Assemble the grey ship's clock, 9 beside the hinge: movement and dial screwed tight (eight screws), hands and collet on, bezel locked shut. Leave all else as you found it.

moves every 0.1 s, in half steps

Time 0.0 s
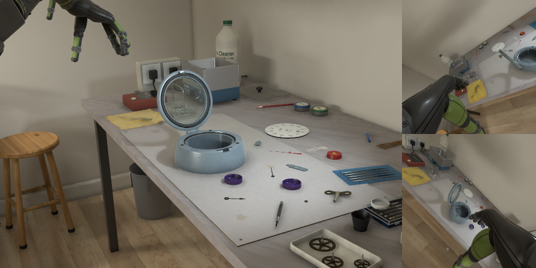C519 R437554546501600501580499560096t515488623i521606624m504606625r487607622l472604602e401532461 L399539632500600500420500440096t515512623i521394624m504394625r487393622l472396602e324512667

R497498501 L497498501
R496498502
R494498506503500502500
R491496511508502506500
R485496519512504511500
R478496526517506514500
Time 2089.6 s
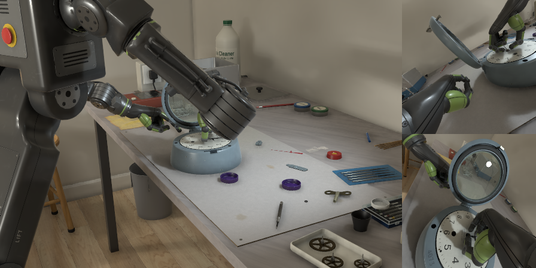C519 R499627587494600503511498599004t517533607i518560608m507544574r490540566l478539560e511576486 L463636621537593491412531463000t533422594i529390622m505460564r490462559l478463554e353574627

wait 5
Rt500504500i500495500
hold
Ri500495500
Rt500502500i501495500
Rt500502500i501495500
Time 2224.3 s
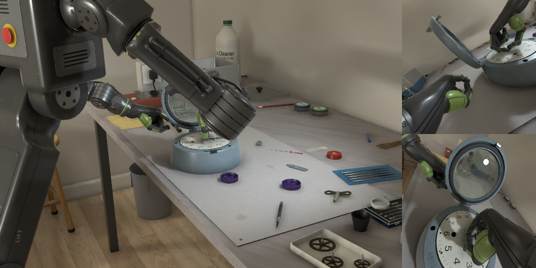C519 R499627587492600504516498599000t518539605i519555609m507545563r490543556l478542551e511576486 L463636621537593491412531463000t533422594i529390622m505460564r490462559l478463554e353574627

R497490501t500498501i500499498
R497488501t499497501i500500499m500499504r500498504l501499503
Rm500499506r500498505l500498505
Rm499500506r500498505l500498505
Rt500501500m499500505r500499504
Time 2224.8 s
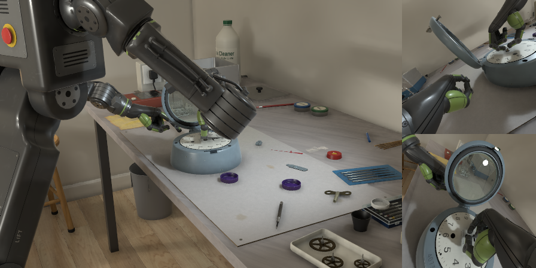C519 R499625587492600504516497599000t517536606i519555608m506544570r490541562l478539556e511576486 L463636621537593491412531463000t533422594i529390622m505460564r490462559l478463554e352574627

Rt500503499i500498498m500500501r500500501l501500501
Rt500501501i500501500m500499503r500500502l500500502
Rm500500502r500500502l500500502
Rt500500501m500500502
Rm500501502r500500502l500500501
R498498499
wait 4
R498494499
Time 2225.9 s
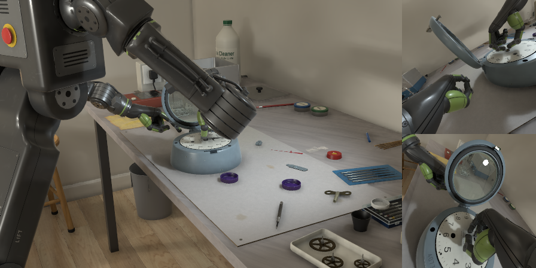C519 R499625587492600504516497599000t518538606i519556608m506544574r490540566l478539559e511576486 L463636621537593491412531463000t533422594i529390622m505460564r490462559l478463554e353574627

R498490499
R499488494
R497486491
R497486486
R497488483
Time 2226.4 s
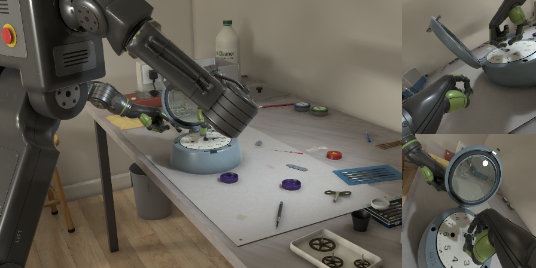C519 R499623586493600504516497599000t518538606i519556608m506544574r490540566l478539559e512575484 L463636621537593491412531463000t533422594i529390622m505460564r490462559l478463554e353574627

R496492488
hold
hold
hold
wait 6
R498488499
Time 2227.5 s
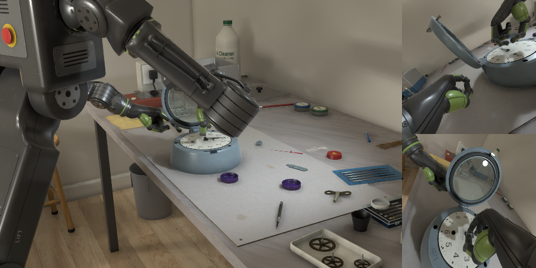C519 R498622584492600504516497599000t518538606i519556608m506544574r490540566l478539559e512574483 L463636621537593491412531463000t533422594i529390622m505460564r490462559l478463554e353574627

R500478500
R511474505
R522476510
R527484513
R526492512
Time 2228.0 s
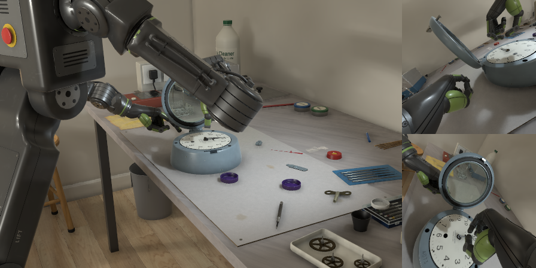C519 R503617586492600504516497599000t518538606i519556608m506544574r490540566l478539559e514572485 L463636621537593491412531463000t533422594i529390622m505460564r490462559l478463554e353574627

R514494507
hold
hold
R498498499
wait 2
R491506496t500494500i499506500
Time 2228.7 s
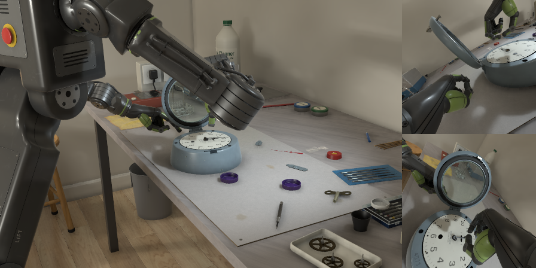C519 R505616587492600504516497599000t518538606i519556608m506544574r490540566l478539559e515571486 L463636621537593491412531463000t533422594i529390622m505460564r490462559l478463554e353574627

R481516492
R475520491
R477518492i500501500
R482514495
R486512496
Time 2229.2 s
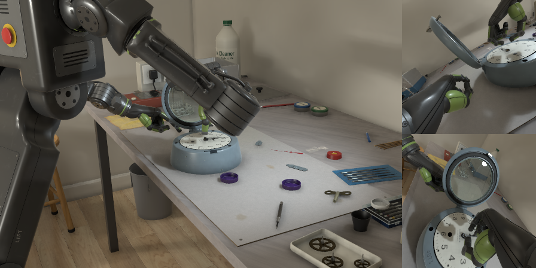C519 R500621586492600504516497599006t518532606i518562608m506544574r490540566l478539559e512574485 L463636621537593491412531463000t533422594i529390622m505460564r490462559l478463554e353574627

R493510496
R497510498
R498510499
R498508499
hold
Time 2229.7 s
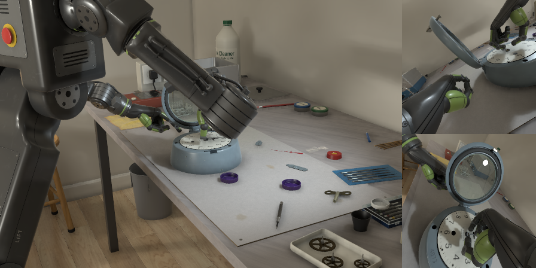C519 R499624585492600504516497599006t518532606i518562608m506544574r490540566l478539559e511575484 L463636621537593491412531463000t533422594i529390622m505460564r490462559l478463554e353574627

hold
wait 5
R499500497
R499502497
R498502499
hold
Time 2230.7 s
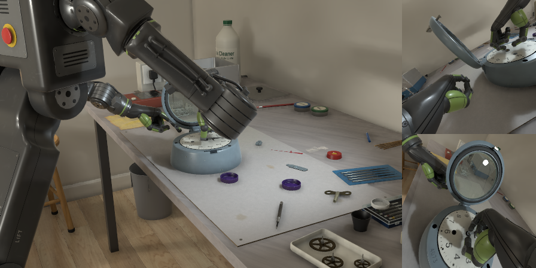C519 R499625585492600504516497599006t518532606i518562608m506544574r490540566l478539559e511575484 L463636621537593491412531463000t533422594i529390622m505460564r490462559l478463554e353574627

R498500499
hold
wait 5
R498500499
hold
hold
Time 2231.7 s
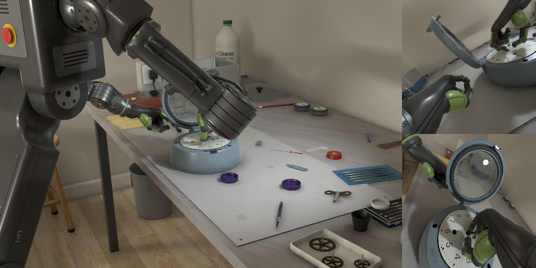C519 R499626585492600504516497599006t518532606i518562608m506544574r490540566l478539559e511575484 L463636621537593491412531463000t533422594i529390622m505460564r490462559l478463554e353574627

hold
hold
hold
hold
R498500499
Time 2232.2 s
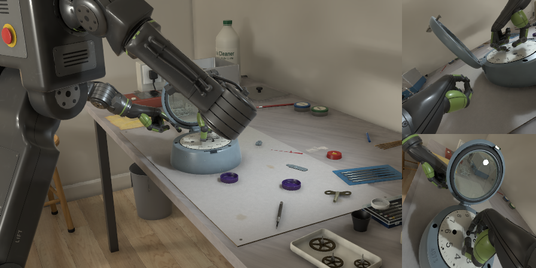C519 R499626585492600504516497599006t518532606i518562608m506544574r490540566l478539559e511575484 L463636621537593491412531463000t533422594i529390622m505460564r490462559l478463554e353574627

hold
hold
hold
hold
hold
hold
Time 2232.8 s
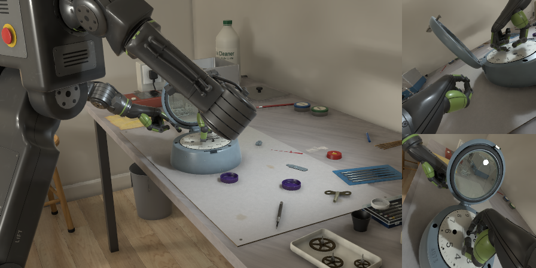C519 R499626585492600504516497599006t518532606i518562608m506544574r490540566l478539559e511576484 L463636621537593491412531463000t533422594i529390622m505460564r490462559l478463554e353574627

hold
R500496500
hold
R498496499
R498494499
hold
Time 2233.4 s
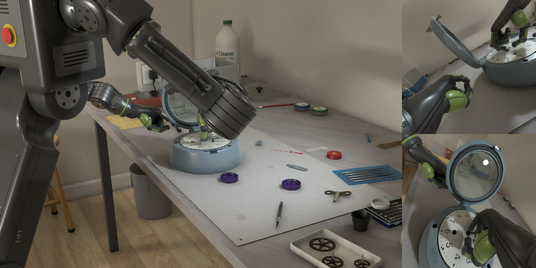C519 R499625585492600504516497599006t518532606i518562608m506544574r490540566l478539559e511575484 L463636621537593491412531463000t533422594i529390622m505460564r490462559l478463554e353574627

R500494500
R498492499
hold
hold
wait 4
R488500499
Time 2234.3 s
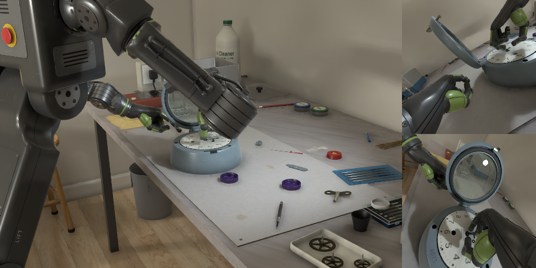C519 R499624585492600504516497599006t518532606i518562608m506544574r490540566l478539559e511575484 L463636621537593491412531463000t533422594i529390622m505460564r490462559l478463554e353574627

R480504501
R483506501
R491506499
R498506499
R498506499
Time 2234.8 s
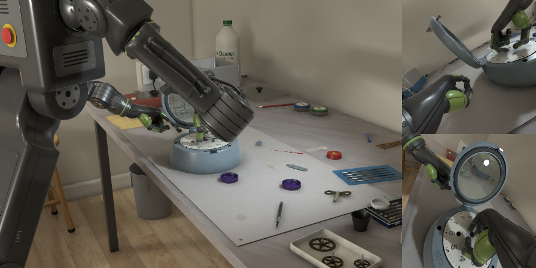C519 R496626586492600504516497599006t518532606i518562608m506544574r490540566l478539559e510577485 L463636621537593491412531463000t533422594i529390622m505460564r490462559l478463554e353574627

R499504497
hold
hold
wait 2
R500498500
hold
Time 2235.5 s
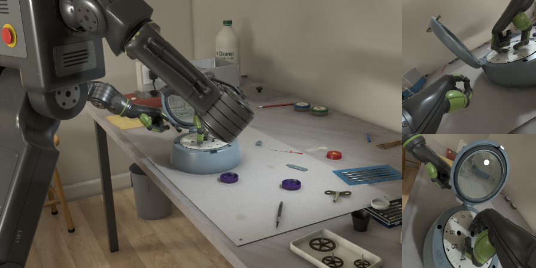C519 R497627586492600504516497599006t518532606i518562608m506544574r490540566l478539559e510577484 L463636621537593491412531463000t533422594i529390622m505460564r490462559l478463554e353574627

hold
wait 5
R499498497
hold
hold
R501498498
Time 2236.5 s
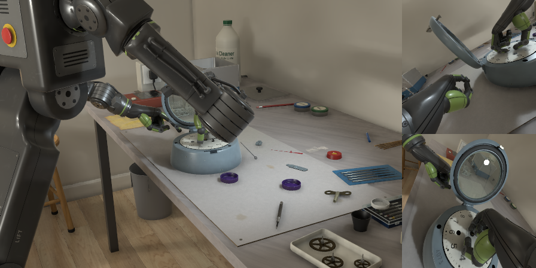C519 R497627585492600504516497599006t518532606i518562608m506544574r490540566l478539559e510577484 L463636621537593491412531463000t533422594i529390622m505460564r490462559l478463554e353574627

hold
hold
hold
hold
hold
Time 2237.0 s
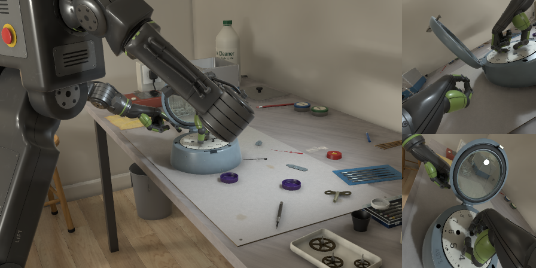C519 R497627585492600504516497599006t518532606i518562608m506544574r490540566l478539559e510577484 L463636621537593491412531463000t533422594i529390622m505460564r490462559l478463554e353574627

hold
hold
R498486499
R498476499
R498470499
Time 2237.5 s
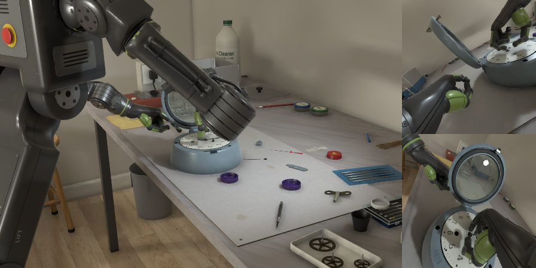C519 R497624585492600504516497599006t518532606i518562608m506544574r490540566l478539559e510576484 L463636621537593491412531463000t533422594i529390622m505460564r490462559l478463554e353574627

R498470499
R498470499
R498474499
R498484499
hold
